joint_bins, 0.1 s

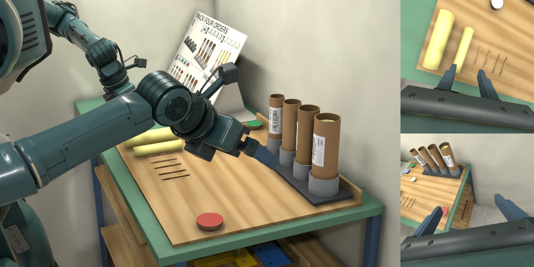R joints -3 66 7 117 -99 54 -15, 474 -328 262, 64 44 -64, 57 -82 1, 110. L joints 40 62 -75 137 31 -82 -87, 340 221 107, 38 3 -93, 29 -95 8, 45. Torso joints 479. Base. Camera 265 -1173 656, 15 91 -38, 98 -17 -3

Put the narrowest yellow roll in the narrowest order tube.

128 128 128 128 128 128 128 255 127 133 126 129 131 131 119 104 128 128 128 128
